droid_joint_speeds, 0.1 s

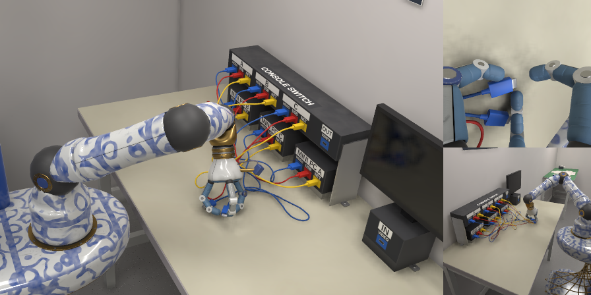R joints 47 58 71 112 -76 90 -141, 459 -98 13, -11 -48 -87, -94 -22 25, 36, tips 0 -26 132, 22 13 133, -23 13 133. Torso joints 496. Base. Camera -123 -1023 909, 43 73 -53, 88 -47 7

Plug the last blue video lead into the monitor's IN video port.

[-0.05, 0.05, -0.07, -0.10, -0.04, -0.01, -0.05, 0.75, 0.000, 0.000, 0.000, 0.000, 0.000, 0.000, 0.000, 0.000, 0.000, 0.000, 0.000, 0.000, 0.00]
